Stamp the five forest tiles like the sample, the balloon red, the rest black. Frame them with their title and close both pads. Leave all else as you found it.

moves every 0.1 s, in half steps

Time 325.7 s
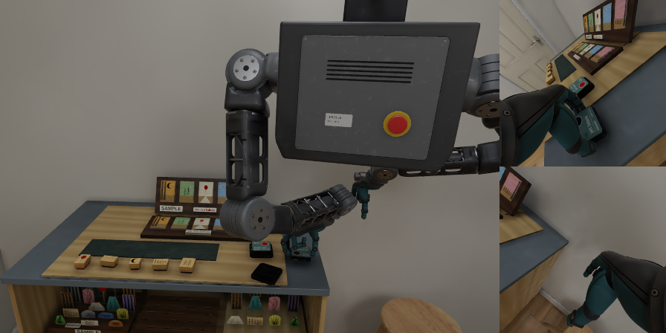C519 R597632527499600500491500600053t515500624i515593625m506544574r490540566e680560464 L543653492500600500599500486061t515491624i523416625m506416625r490460559e499594432

L461448469500510500500
L443466456500516500500e418478465
L427486444500522500500r500499498e398468464
L423500440500524500500e402452448
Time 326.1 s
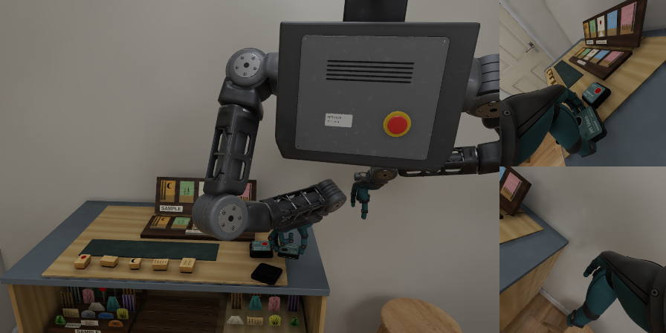C519 R597632527499600500491500600053t515500624i515593625m506544574r490540566e680560464 L531646483501600500596499474060t515491624i523416625m506416625r490458557e484589425

L422504438500524500500e424434424
L429506442500522500500e435426427
L438504450500518500500
L450504463500514500500
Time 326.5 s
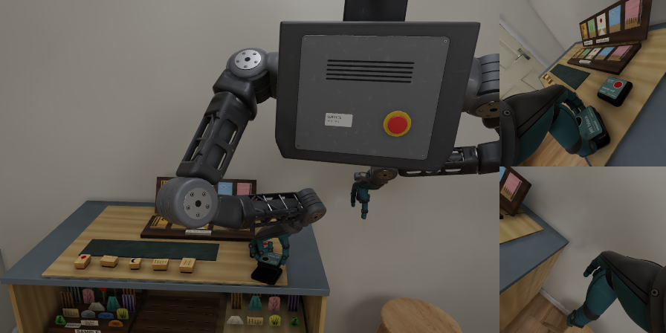C519 R597632527499600500491500600053t515500624i515593625m506544574r490540566e680560464 L517647472501600500592499460060t515491624i523416625m506416625r490458556e469576412

L468502476500510500500
L482502486
L491500493
L495500497500500502500
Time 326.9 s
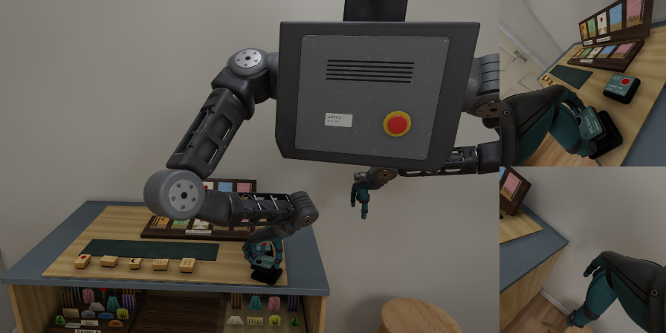C519 R597632527499600500491500600053t515500624i515593625m506544574r490540566e680560464 L513648469501600500590499457060t515491624i523416625m506416625r490458556e462571411

L498500498
hold
hold
L509508505500504500500
L518514510500506502500
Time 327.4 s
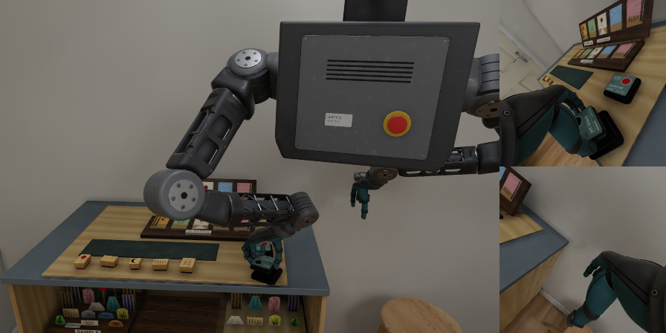C519 R597632527499600500491500600053t515500624i515593625m506544574r490540566e680560464 L513648469500600500590500456060t515491624i523416625m506416625r490458556e463571412

L518518510500506502500
L509516505
L502510502
L500506502
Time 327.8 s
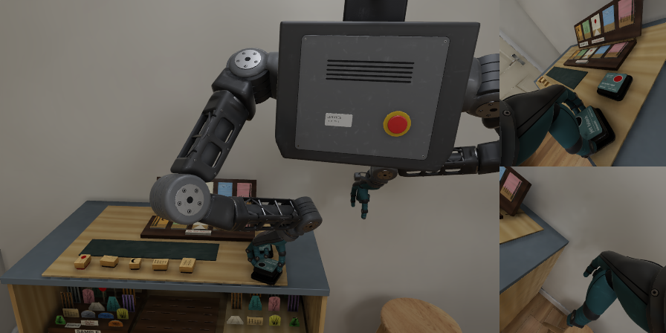C519 R597632527499600500491500600053t515500624i515593625m506544574r490540566e680560464 L516651471499600500588501453060t515491624i523416625m506416625r490458556e465574413

hold
hold
hold
L502500500
L504500499
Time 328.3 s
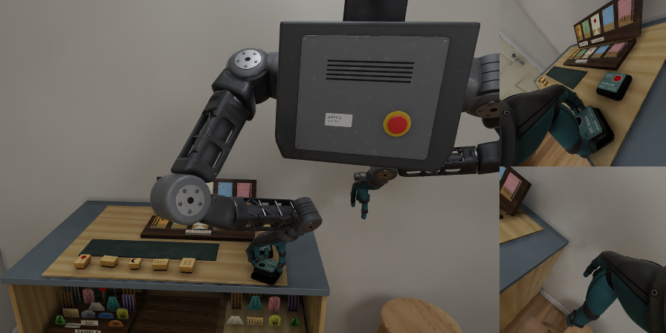C519 R597632527499600500491500600053t515500624i515593625m506544574r490540566e680560464 L516652471500600500588501453060t515491624i523416625m506416625r490458556e465574413

hold
hold
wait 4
L498498500
hold
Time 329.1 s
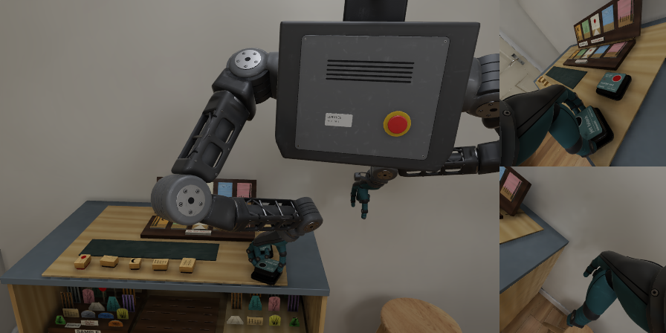C519 R597632527499600500491500600053t515500624i515593625m506544574r490540566e680560464 L516652471500600500588501453060t515491624i523416625m506416625r490458556e466574413

L498500500
hold
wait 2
L500504500
L500508500
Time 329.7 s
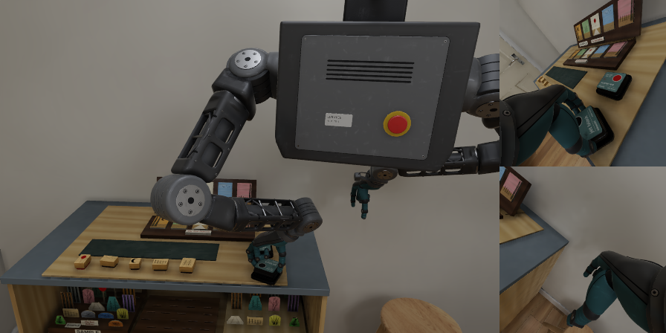C519 R597632527499600500491500600053t515500624i515593625m506544574r490540566e680560464 L516652471499600500588501453060t515491624i523416625m506416625r490458556e465574413

L500512500
L500514500
L500512500
L500508500
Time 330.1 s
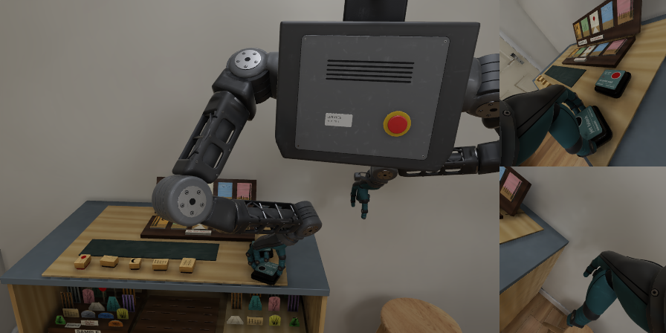C519 R597632527499600500491500600053t515500624i515593625m506544574r490540566e680560464 L516655471499600500588501453060t515491624i523416625m506416625r490458556e466575413

hold
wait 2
Lt500490500i500504500m499505500
Lt501500500i500501500m500501500
Lt500502500i500498500m500498500
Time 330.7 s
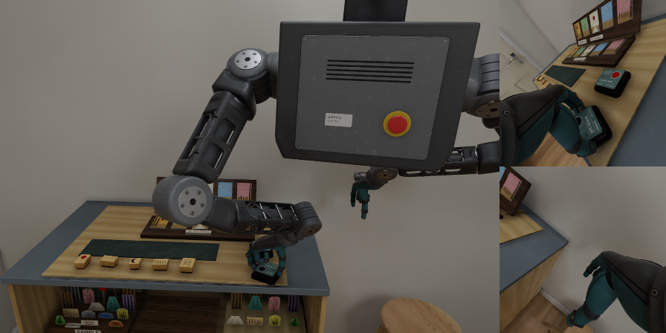C519 R597632527499600500491500600053t515500624i515593625m506544574r490540566e680560464 L516655471500600500588501453062t515492624i524416625m506416625r490458556e466575413

Lt500504500i500496500m500496500
Lt500507500i500492500m500492500r500501502
Lt500506500r500501505
Lt500503500i500496500m500496500r500501507
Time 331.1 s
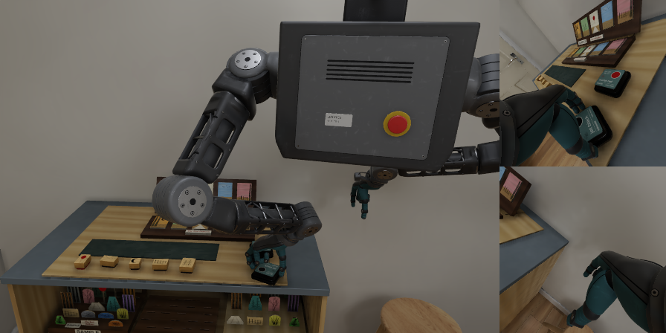C519 R597632527499600500491500600053t515500624i515593625m506544574r490540566e680560464 L516655471500600500588501453076t515499624i524408625m506409625r490459558e466575413

Lr500501506
L500498500502498502500r500501505
L500494498505498503500t500499500
L503488495509500509500r500500502
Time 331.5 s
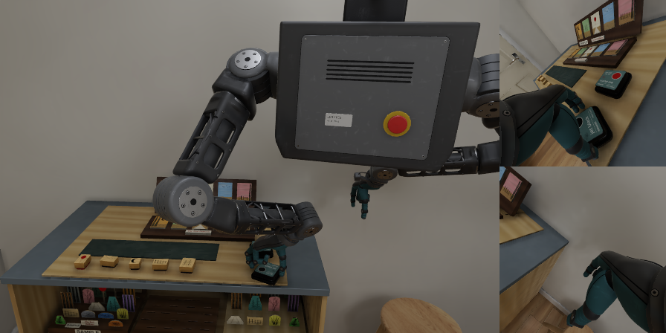C519 R597632527499600500491500600053t515500624i515593625m506544574r490540566e680560464 L516655471499600502589502454077t515499624i524407625m506408625r490460565e467575413

L503478495514500516500
L505472495517500520500
L505470495519498521500
L503472495519498521500
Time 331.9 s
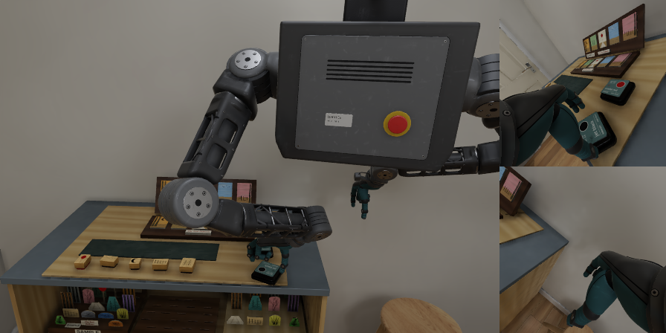C519 R597632527499600500491500600053t515500624i515593625m506544574r490540566e680560464 L516649470486598513588519456076t515499624i524407625m506408625r490460566e470576412

L503476495517498518500
L504480497512500514500e520500487
L502488498507500509500e522496483
L502494498503500506500e516494486
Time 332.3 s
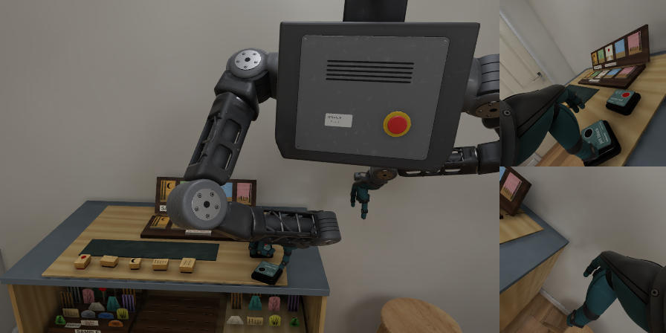C519 R597632527499600500491500600053t515500624i515593625m506544574r490540566e680560464 L516645470476594522585532459076t515499624i524407625m506408625r490460566e474576409

hold
hold
hold
hold
Lt505497501i500497500
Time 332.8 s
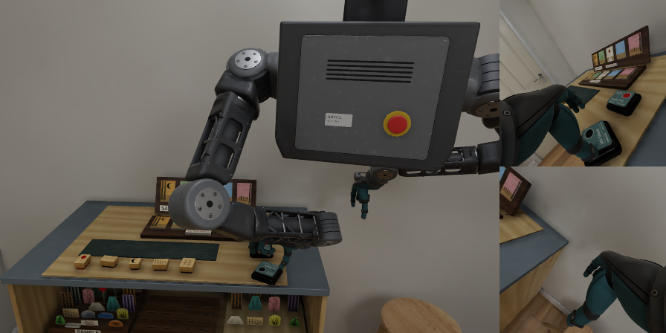C519 R597632527499600500491500600053t515500624i515593625m506544574r490540566e680560464 L516645470475594523585533459076t515499624i524407625m506408625r490460566e475576408

Lt529482500i501488498m500489501r500501507
Lt552455488i502469488m500470497r498492533
Lt551432469i502459478m499456489r495451553
Lt520422455i502466477m498454478r492407531
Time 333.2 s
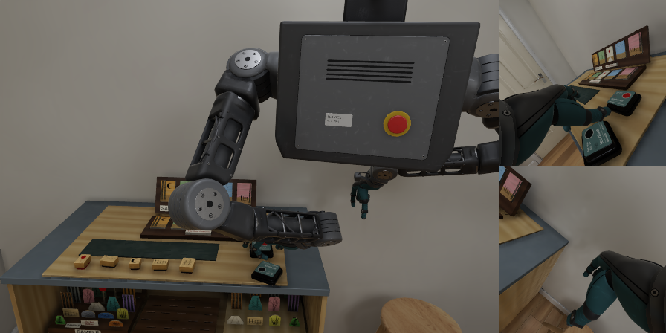C519 R597632527499600500491500600053t515500624i515593625m506544574r490540566e680560464 L516645470475594523585533459060t574446606i526370610m506370619r486436614e475576408

Lt491438460i501480483m498473484r492405497
Lt480464476i501491491m499489491r498441477
Lt491489493i499500500m500499499r501484489
Lt495505505i493522519m499523514r502504503
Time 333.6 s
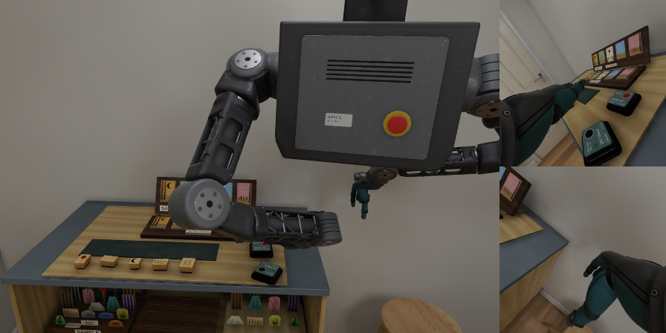C519 R597632527499600500491500600053t515500624i515593625m506544574r490540566e680560464 L516645470475594523585533459028t560398575i526359600m504352607r483358601e475576408

Lt494520512i490555530m499569516r502543520
Lt483534512i493581523m501597482r505586503
Lt472543503i497570508m503577455r506588465
Lt470539494i500542497m502535458r506556450
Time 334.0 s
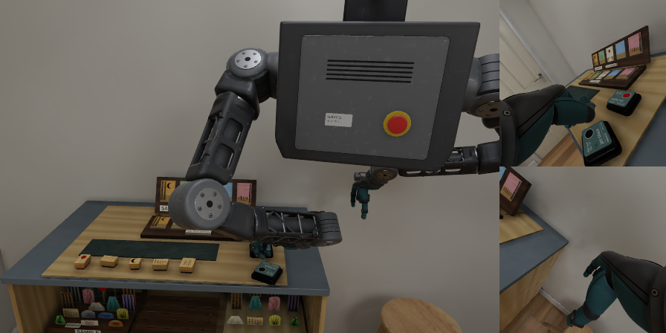C519 R597632527499600500491500600053t515500624i515593625m506544574r490540566e680560464 L516645470475594523585533459000t538437587i517442627m506454588r489454592e475576408

Lt479526494i500512498
Lt490511497i500505499m500502493
Lt497503499i500503499m500500495r500500494
L500506500t498502499
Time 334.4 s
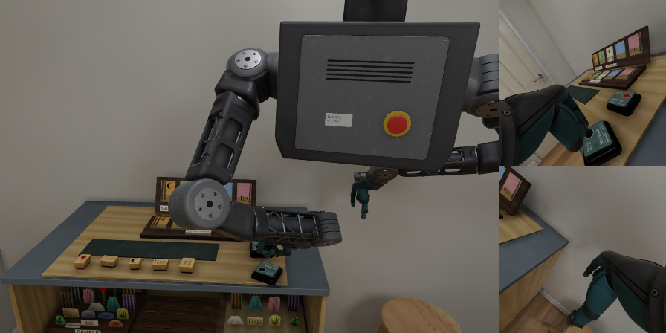C519 R597632527499600500491500600053t515500624i515593625m506544574r490540566e680560464 L516645470475594523585533459000t523454582i517451625m506457576r490460569e475576408

L500520500
L500534502502500500500r500500499
L500542502
L500542500
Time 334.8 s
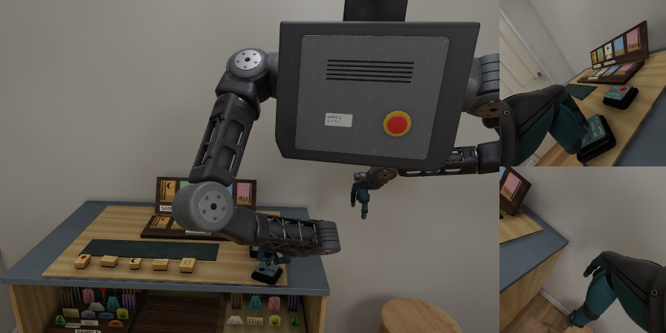C519 R597632527499600500491500600053t515500624i515593625m506544574r490540566e680560464 L516652470475594524585533459000t521456581i517454624m506456575r490460566e477577410

L502536498
L502530500
L500536500498500498500i500499500
L498538500
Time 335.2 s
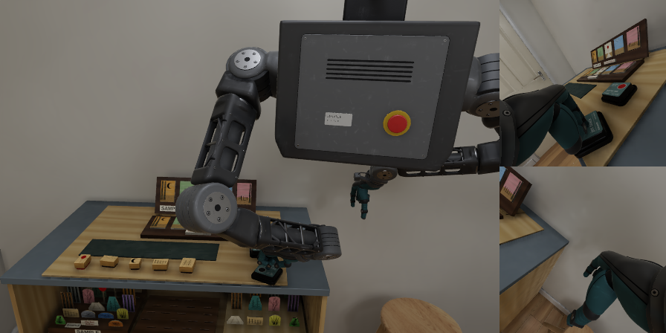C519 R596632527499600500491500600053t515500624i515593625m506544574r490540566e680560464 L517654470474593525585534460000t521456581i517452624m506456575r490460566e479578410

hold
L498532500
L502500500500500500500
R502498500 Li500499500
R502498500
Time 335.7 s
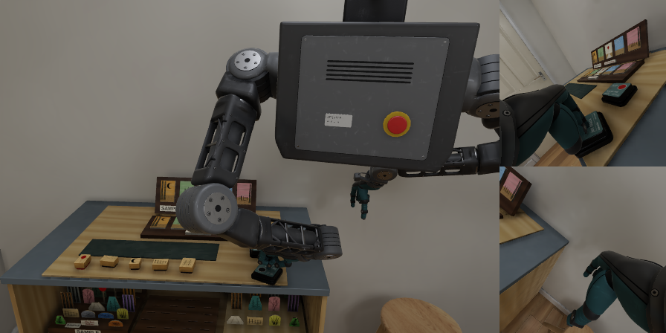C519 R597632527499600500491500600053t515500624i515593625m506544574r490540566e680560464 L517653470474593525585535460000t521456581i518454624m506456575r490460566e479578410

Li500498501
hold
L500498502i499497501
L500488502i499497501
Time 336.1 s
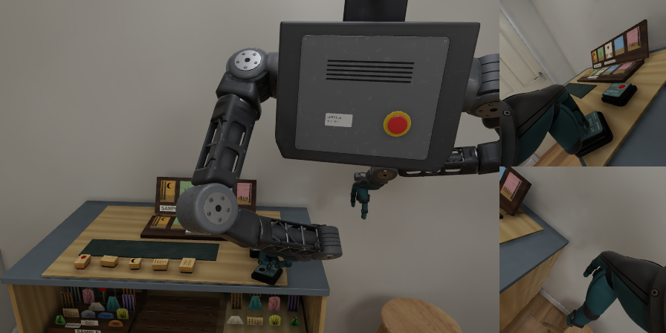C519 R597632527499600500491500600053t515500624i515593625m506544574r490540566e680560464 L517653470474593525585534460000t521456581i517453624m506456575r490460566e479578410

L497474508498500498500i499497501
L493464521i500499500
L490466546498502498500i500501500
L488480572498502498500
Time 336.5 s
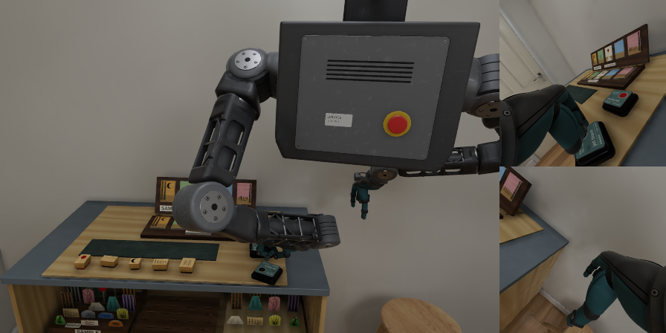C519 R597632527499600500491500600053t515500624i515593625m506544574r490540566e680560464 L516648473475594524585533460000t521456581i517451625m506456575r490460566e477577410

L489494589i500501500
L489502594e507532546
R502500500 L490504586e507530546
L490504572e507524537
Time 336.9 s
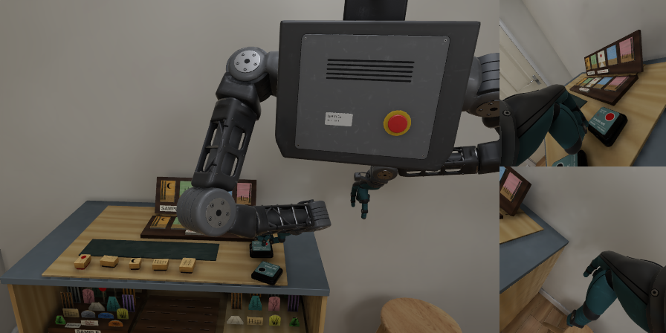C519 R597632527499600500491500600053t515500624i515593625m506544574r490540566e680560464 L514646493475594523585532459000t521456581i517452625m506456575r490460566e478583418

L493502551e506518527
L497502533
L499500518
L499500506
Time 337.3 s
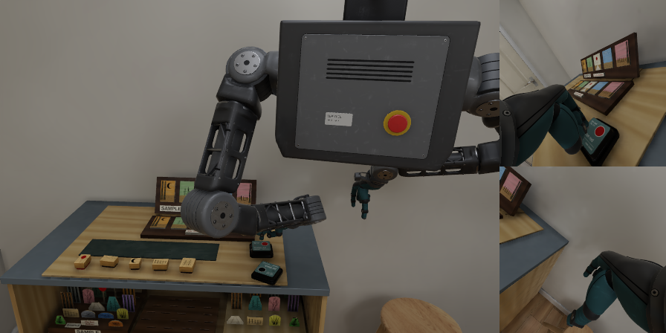C519 R597632527499600500491500600053t515500624i515593625m506544574r490540566e680560463 L513647501475594523585532459000t521456581i517452625m506456575r490460566e479586423

hold
hold
L500510500
L500520502
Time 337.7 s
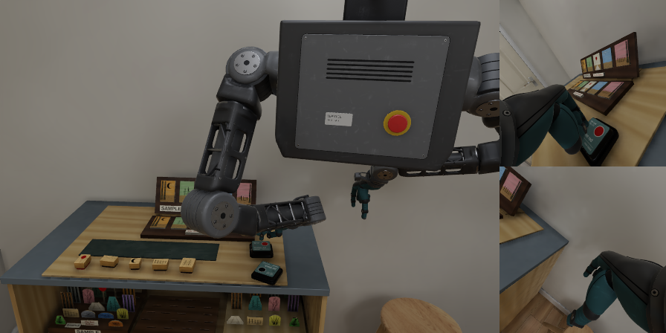C519 R597632527499600500491500600053t515500624i515593625m506544574r490540566e680560463 L513648501475594523585532459000t521456581i517452625m506456575r490460566e479586423

L500528502
L500530500
L500530500
L500528500
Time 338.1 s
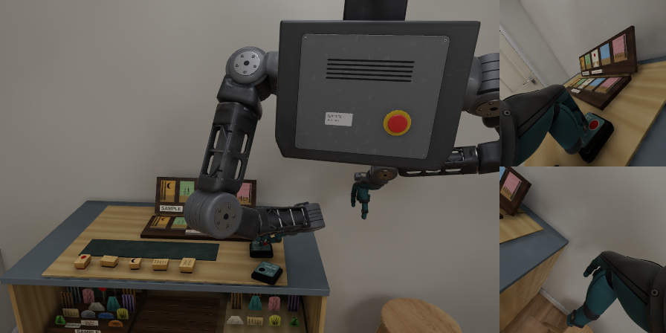C519 R597632527499600500491500600053t515500624i515593625m506544574r490540566e680560464 L513653502475594524585533459000t521456581i517452625m506456575r490460566e480587424

L500526498
L500530498
L498530498
L498530498
hold
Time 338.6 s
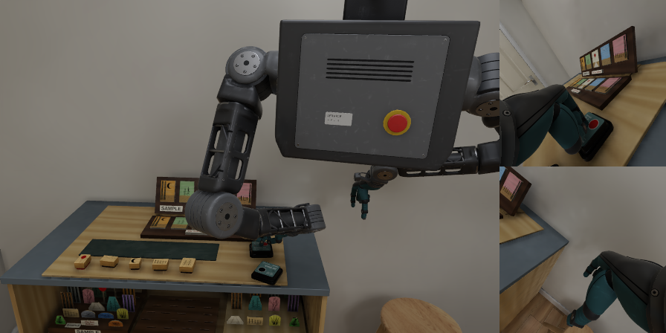C519 R597632527499600500491500600053t515500624i515593625m506544574r490540566e680560463 L513653502475594524585534460000t521456581i517451625m506456575r490460566e481587424

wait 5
Li500502499
L498524498
L498514498
L499492496i501503499
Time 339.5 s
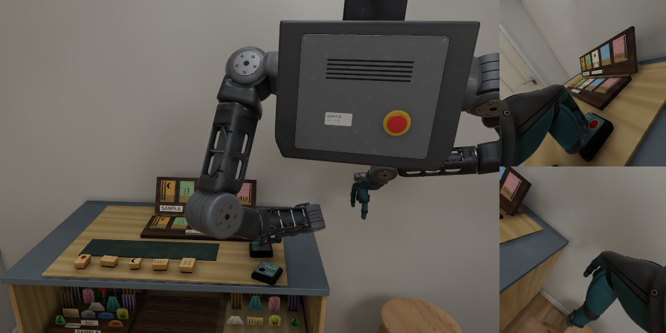C519 R597632527499600500491500600053t515500624i515593625m506544574r490540566e680560464 L513653502475594524585533460000t521456581i517451625m506456575r490460566e481587424

L501460494
L505426491i501503499e484488486
L508410483i500501500e486484484
L513414476500500502500i499499500e491484481
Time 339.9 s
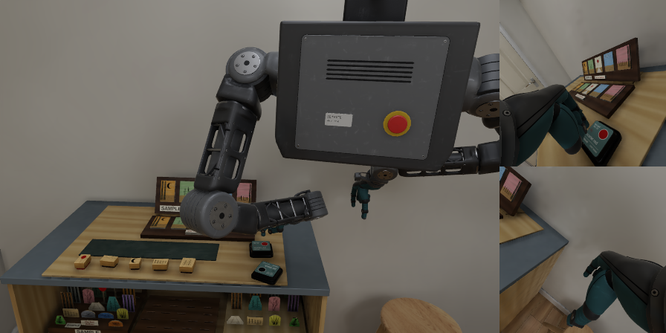C519 R597632527499600500491500600053t515500624i515593625m506544574r490540566e680560464 L514641500476594523585532459000t521456581i518454624m506456575r490460566e478585421

L513428476i499498501
L511446480
L506464487i500498501
L505480493
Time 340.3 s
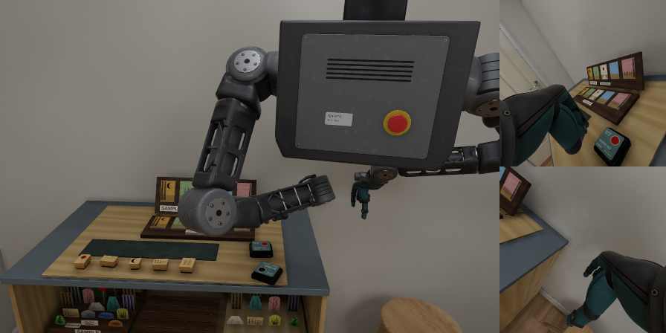C519 R597632527499600500491500600053t515500624i515593625m506544574r490540566e680560464 L516629496475594523585533459000t521456581i517453624m506456575r490460566e478583418

hold
hold
hold
hold
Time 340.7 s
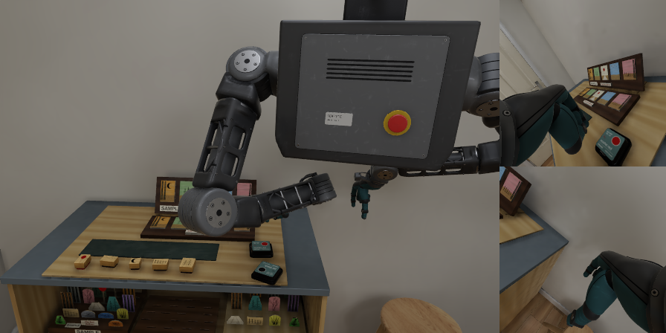C519 R597632527499600500491500600053t515500624i515593625m506544574r490540566e680560463 L516628495475594523585533459000t521456581i518452625m506456575r490460566e478583417

hold
hold
hold
hold
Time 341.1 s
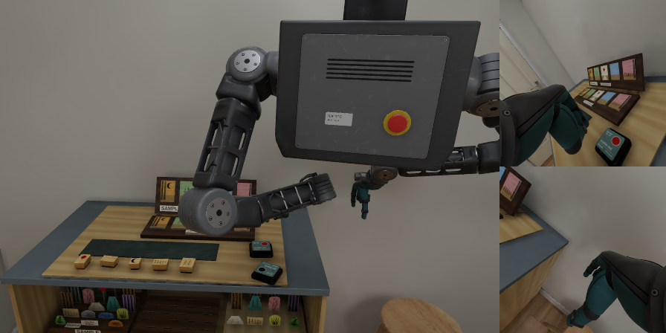C519 R597632527499600500491500600053t515500624i515593625m506544574r490540566e680560463 L516628495475594523585533459000t521456581i518452625m506456575r490460566e478583418

hold
hold
hold
hold
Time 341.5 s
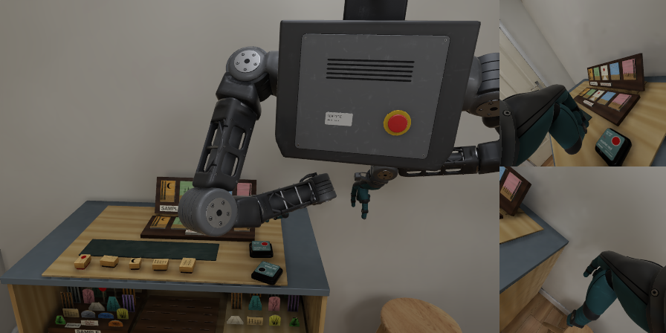C519 R597632527499600500491500600053t515500624i515593625m506544574r490540566e680560463 L516628495475594523585533459000t521456581i518452625m506456575r490460566e478583418

done
